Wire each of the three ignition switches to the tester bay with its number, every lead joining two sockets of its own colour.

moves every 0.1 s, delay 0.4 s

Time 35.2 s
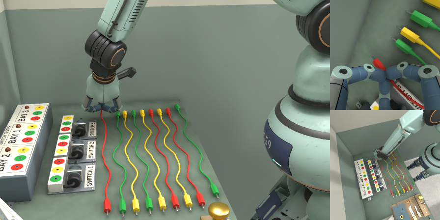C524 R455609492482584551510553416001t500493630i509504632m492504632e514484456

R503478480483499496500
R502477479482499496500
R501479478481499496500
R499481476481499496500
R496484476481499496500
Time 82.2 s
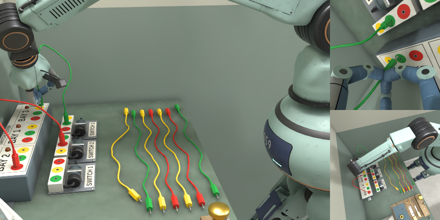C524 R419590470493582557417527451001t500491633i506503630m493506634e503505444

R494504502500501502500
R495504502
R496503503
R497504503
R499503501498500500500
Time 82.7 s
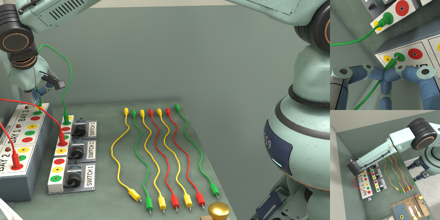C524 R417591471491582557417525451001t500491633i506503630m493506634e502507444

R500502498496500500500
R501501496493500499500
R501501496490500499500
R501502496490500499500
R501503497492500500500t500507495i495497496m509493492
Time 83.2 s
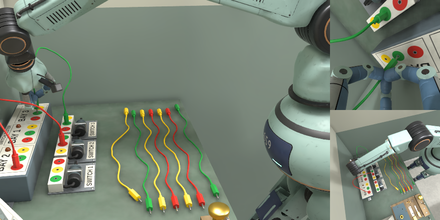C524 R416593471491583554416523451001t500491633i506503630m493506634e502508445

Rt500508495i494497496m510492492
Ri493496495m511491491
R500502499499499499500
hold
R500502500500500500500t500509494
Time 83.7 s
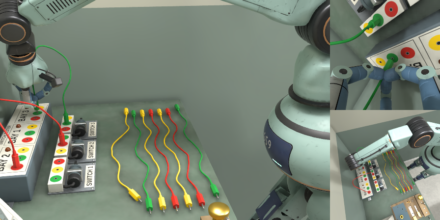C524 R416593469492590542416517448001t500491633i506503630m492507634e502506448

hold
hold
hold
R500507500t500510493i492496493m513491489
R500511500i491495493m514490488
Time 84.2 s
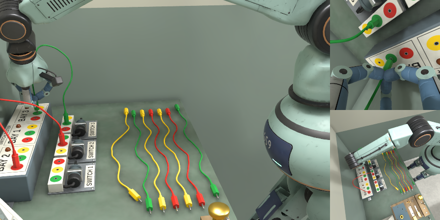C524 R416593469492590542416516448001t500491633i505503631m492507634e502506448

R500512501
R500513502t500511493
R500513501
R499510499
R500510500
R502510501
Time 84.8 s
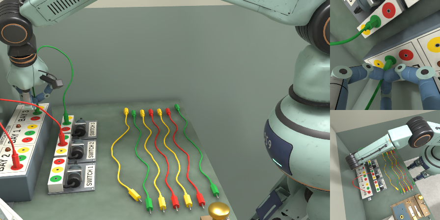C524 R416595469491590542416516448001t500491633i505503630m492507634e502507448

hold
hold
R501505501t500510493
R501500501t500506495i496497496m509492491
R501498501t500499498i503502500m501497496
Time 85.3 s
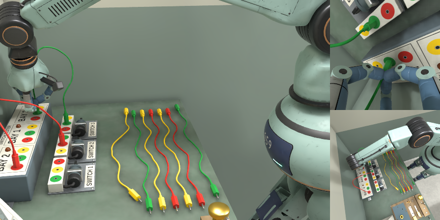C524 R416596469491590542416516447001t500491633i505503630m492507634e502507448

R501496500t500493500i508505502m494501499
R501490497t500492501i509505503m493502500
R501483493t500494501m493502500
R502473487t500498500m497501500
R504466481
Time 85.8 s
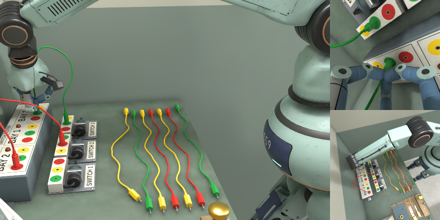C524 R417595469492591542416517448005t500489632i508505630m491507632e502506448

R506468482
R509473484
R513470481
R517465478
R519462478500500498500
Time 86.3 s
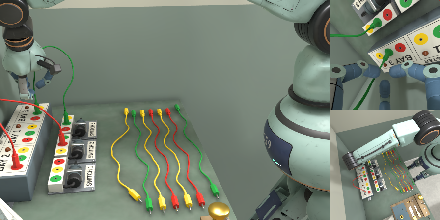C524 R419580462491590542417516447017t500483632i514508633m485508632e506498444

R520465485500500497500t500494500i505503500m495503500
R522473500499499495500t500490501i509505500m491505501
R525481516499498492500t500491500m492505500
R526493529499498489500
R527503536499498488500
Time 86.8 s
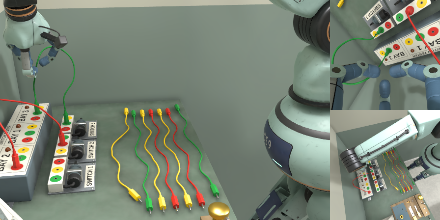C524 R428562452493591542417518447020t500482633i515509633m484509632e515484440

R526515537499498488500
R524525534499498489500
R523531533499498489500
R523533533499498489500
R523533532499498490500
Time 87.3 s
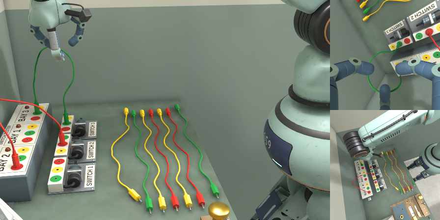C524 R442560467508591540424532443038t500473632i523513633m476514632e520477448

R523533531499497490500
R522534530499498491500
R518533527499498492500
R516534523500498493500
R514534519500498494500
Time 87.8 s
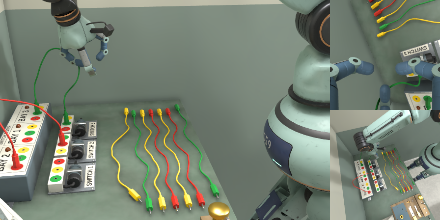C524 R455578485524589539435545439038t500473633i523513633m476514632e516481456

R511528515500499495500
R508522511500499497500m500499500
R504512506500500498500
hold
R501500500500500500500
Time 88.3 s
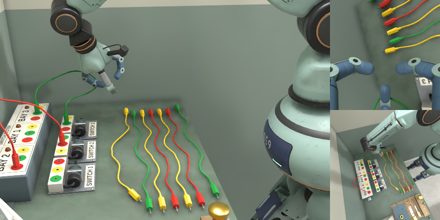C524 R464595497534585539443552437038t500473633i523513633m476515632e511490462

Rm500498500
hold
R501502502500501500500
R505509507500502500500m501497500
R511517513500504500500
